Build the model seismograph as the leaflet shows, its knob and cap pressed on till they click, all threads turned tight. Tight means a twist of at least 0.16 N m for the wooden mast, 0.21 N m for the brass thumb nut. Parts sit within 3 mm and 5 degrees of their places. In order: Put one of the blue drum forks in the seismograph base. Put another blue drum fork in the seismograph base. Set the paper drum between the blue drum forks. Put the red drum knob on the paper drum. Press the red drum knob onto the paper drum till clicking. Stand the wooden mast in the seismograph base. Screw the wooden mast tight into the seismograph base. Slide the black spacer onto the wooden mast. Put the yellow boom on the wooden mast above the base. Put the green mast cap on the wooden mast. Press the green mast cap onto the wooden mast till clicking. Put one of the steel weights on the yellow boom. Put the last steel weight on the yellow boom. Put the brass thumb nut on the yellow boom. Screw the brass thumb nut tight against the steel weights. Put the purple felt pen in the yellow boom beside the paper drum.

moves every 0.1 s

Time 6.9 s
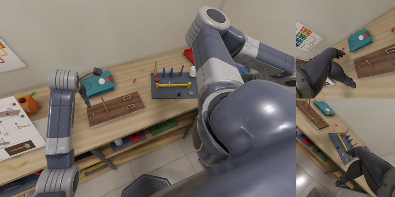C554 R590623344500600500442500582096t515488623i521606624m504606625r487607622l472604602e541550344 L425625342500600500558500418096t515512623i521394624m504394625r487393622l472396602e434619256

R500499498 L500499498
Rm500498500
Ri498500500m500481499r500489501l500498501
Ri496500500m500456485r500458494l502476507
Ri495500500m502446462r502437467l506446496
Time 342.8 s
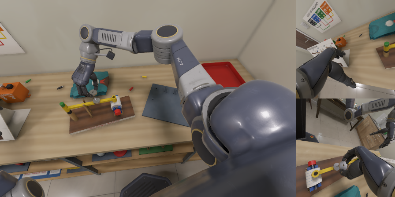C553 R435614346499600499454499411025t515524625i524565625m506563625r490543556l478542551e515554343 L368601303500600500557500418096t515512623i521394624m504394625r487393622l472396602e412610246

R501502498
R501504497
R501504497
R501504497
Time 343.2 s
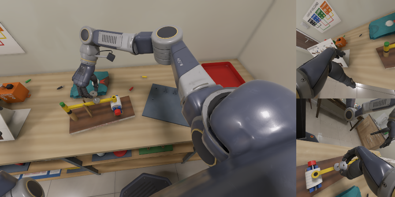C553 R435616346499600499454499411025t515524625i524565625m506563625r490543556l478542551e515555343 L368601303500600500557500418096t515512623i521394624m504394625r487393622l472396602e412610246

R501505497
R501505498
R501505498
R501504498
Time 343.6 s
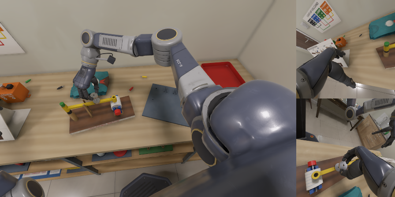C553 R435618345499600499454499411025t515524625i524565625m506563625r490543556l478542551e515556343 L368601303500600500557500418096t515512623i521394624m504394625r487393622l472396602e412610246

R501504499
R501504499
R500503499
R500502499
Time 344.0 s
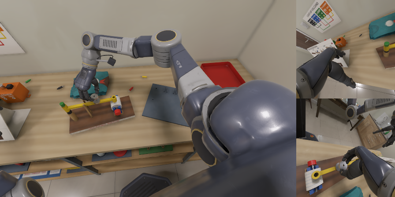C553 R435620345499600499454499411025t515524625i524565625m506563625r490543556l478542551e515557343 L368601303500600500557500418096t515512623i521394624m504394625r487393622l472396602e412610246

R501502498
R501502498
R501503499
R501503499
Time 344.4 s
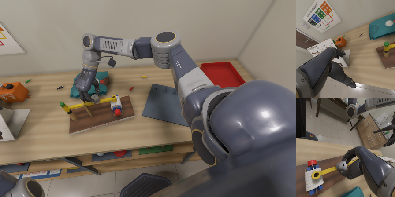C553 R435622345499600499454499411025t515524625i524565625m506563625r490543556l478542551e515558343 L368601303500600500557500418096t515512623i521394624m504394625r487393622l472396602e412610246

R501504499
R501504499
R501504499e496501499
R501504499e496501499
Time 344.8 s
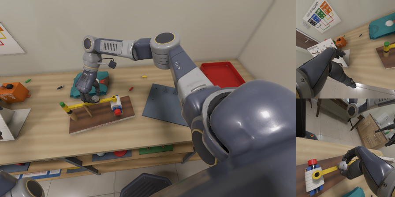C553 R435624345499600499454499411025t515524625i524565625m506563625r490543556l478542551e514559343 L368601303500600500557500418096t515512623i521394624m504394625r487393622l472396602e412610246

R501504499e497502499
R501504499t500512497m501495498
R501504499
hold
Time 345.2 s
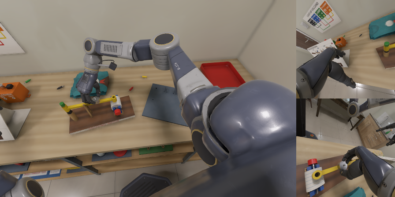C553 R435626345499600499454499411025t515524624i524565625m507564625r490543556l478542551e514560343 L368601303500600500557500418096t515512623i521394624m504394625r487393622l472396602e412610246

R501500499
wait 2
R501500499t500507499i499496499m500497499
Rt500501500i500499500m500499500
Rt500499500i500501500m500501500
Rt500498500i500503500m500503500
Rt500497500i500504500m500504500
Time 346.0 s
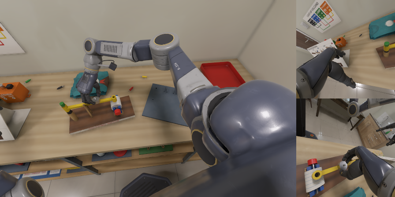C553 R435626345499600499454499411029t515521625i524566625m507565625r490543556l478542551e514560343 L368601303500600500557500418096t515512623i521394624m504394625r487393622l472396602e412610246

Rt500495500i500507500m500509500r500499501l500499501
Rt500493500i500510500m500512500r500500503
Rt500496500r500498506l501498505
Ri500505500r500499503l500499503
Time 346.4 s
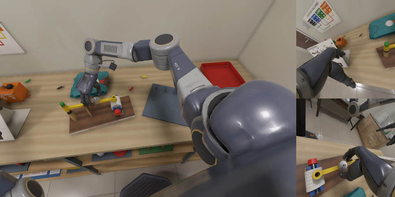C553 R435626345499600499454499411046t515515625i524576625m507577625r490542559l478540553e514560343 L368601303500600500557500418096t515512623i521394624m504394625r487393622l472396602e412610246

Rr500498504l501499506
Rr500498504
Rl501499504
Rr500500502
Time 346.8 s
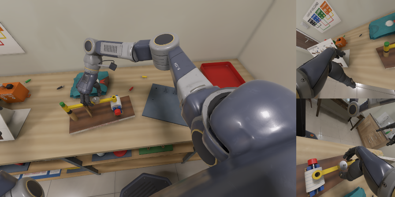C553 R435626345499600499454499411048t515515625i524578625m507578625r490539565l479539559e514560343 L368601303500600500557500418096t515512623i521394624m504394625r487393622l472396602e412610246

Rr500501501
R501496499r500501501
R501489499
R502481499
R503473499
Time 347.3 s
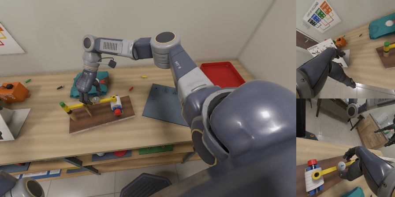C553 R435622345499600499454499411048t515515625i524578625m507578625r490540566l479539560e515558343 L368601303500600500557500418096t515512623i521394624m504394625r487393622l472396602e412610246

R511469499e511483503 Le500498501
R527473499e527483506
R543482499e542487507
R555496500e552495505
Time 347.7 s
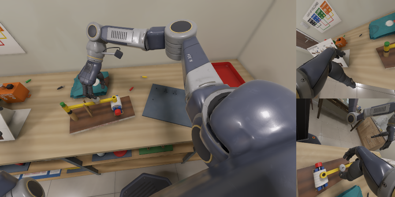C553 R448608343499600500455499411048t515515625i524578625m507578625r490540566l479539560e530548344 L371599301500600500558500418096t515512623i521394624m504394625r487393622l472396602e416608243

R560507500e555500501
R562511499e553501497
R562511499e553500492
R561511499e551502488
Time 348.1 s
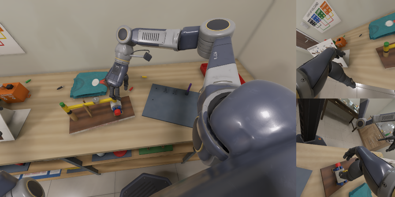C553 R475612343498600500455499411048t515515625i524578625m507578625r490540566l479539560e555547342 L370599301500600500558500418096t515512623i521394624m504394625r487393622l472396602e415607243

R561511499e547503485
R562511499500499499500e544503482
R562511499e543502478
R561511499e538501477
